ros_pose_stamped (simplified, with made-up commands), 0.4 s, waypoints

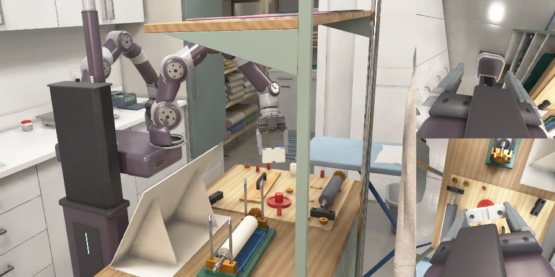R 216 -530 216, -35 -21 -91, -44 90 -3, 79. L 444 134 178, 0 0 -100, 0 -100 0, 94. Base. Camera -1117 -1024 693, 83 47 -28, 48 -88 -5
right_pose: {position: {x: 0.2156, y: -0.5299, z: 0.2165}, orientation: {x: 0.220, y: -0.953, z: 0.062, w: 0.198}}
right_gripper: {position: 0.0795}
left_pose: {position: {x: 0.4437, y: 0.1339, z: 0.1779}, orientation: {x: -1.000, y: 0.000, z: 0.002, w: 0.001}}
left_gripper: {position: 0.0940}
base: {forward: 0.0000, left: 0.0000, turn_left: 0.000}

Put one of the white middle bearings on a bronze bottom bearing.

right_pose: {position: {x: 0.0818, y: -0.5349, z: 0.2733}, orientation: {x: 0.111, y: -0.972, z: 0.049, w: 0.203}}
right_gripper: {position: 0.0695}
left_pose: {position: {x: 0.4437, y: 0.1340, z: 0.1779}, orientation: {x: -1.000, y: 0.000, z: 0.001, w: 0.000}}
base: {forward: 0.0000, left: 0.0001, turn_left: 0.000}
